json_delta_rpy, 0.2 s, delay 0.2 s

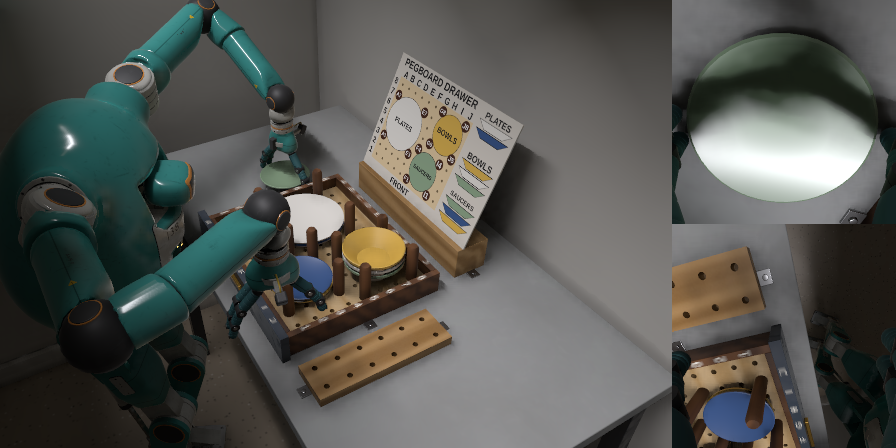R 386 -289 164, -1 1 -100, -94 -33 1, 126, tips 0 -83 141, 12 82 142, -12 82 142. L 344 382 15, -1 1 -100, 71 -70 -2, 126, tips 0 85 140, 12 -84 141, -12 -84 141. Base. Camera 508 -1045 974, -1 78 -62, 100 1 -2

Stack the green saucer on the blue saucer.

{"left": {"grip": 0.93, "thumb": {"thumb_x": 0.0, "thumb_y": -1.1, "thumb_z": -0.2}, "index": {"index_x": 0.0, "index_y": 1.0, "index_z": -0.3}, "middle": {"middle_x": 0.0, "middle_y": -5.9, "middle_z": -1.7}}}
